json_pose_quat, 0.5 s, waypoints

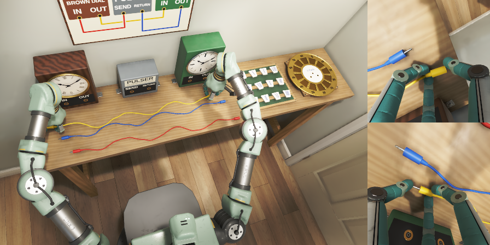R 599 -345 17, 0 4 -100, -3 100 4, 29, tips 0 -39 147, 13 7 149, -12 6 149. L 599 333 16, 0 16 -99, -3 99 16, 20, tips 0 37 148, 7 -4 146, -7 -4 147. Base. Camera 87 99 995, 37 -26 -89, -30 -94 14
{"right": {"position": [0.599, -0.345, 0.017], "rotation": [0.002, -0.015, 1.000, 0.021], "gripper": 0.029, "thumb": [0.000, -0.039, 0.147], "index": [0.013, 0.007, 0.149], "middle": [-0.012, 0.006, 0.149]}, "left": {"position": [0.599, 0.333, 0.016], "rotation": [0.002, -0.015, 0.996, 0.083], "gripper": 0.020, "thumb": [0.000, 0.037, 0.148], "index": [0.007, -0.004, 0.146], "middle": [-0.007, -0.004, 0.147]}, "base": [0.000, 0.000, 0.000]}

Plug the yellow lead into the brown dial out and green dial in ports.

{"right": {"position": [0.599, -0.346, 0.013], "rotation": [0.001, -0.015, 1.000, 0.021], "gripper": 0.014, "index": [0.010, 0.007, 0.149], "middle": [-0.007, 0.006, 0.148]}, "left": {"position": [0.599, 0.330, 0.020], "rotation": [0.000, -0.015, 0.964, 0.265], "thumb": [0.000, 0.039, 0.147], "index": [0.007, -0.004, 0.147], "middle": [-0.007, -0.003, 0.146]}}
